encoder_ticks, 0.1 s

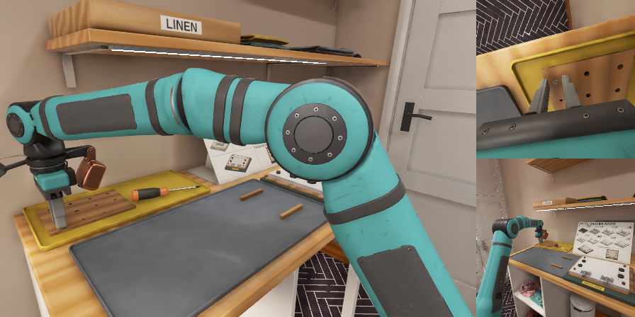R joints -57 27 72 0 82 114, 526 721 29, 0 0 -100, 83 55 0, 24. Base. Camera -92 430 352, 94 -18 -30, -19 -98 1
1397,2353,2863,2048,2977,3342,24,0,0,2048

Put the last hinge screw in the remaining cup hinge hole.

1397,2351,2871,2046,2966,3338,24,0,0,2048
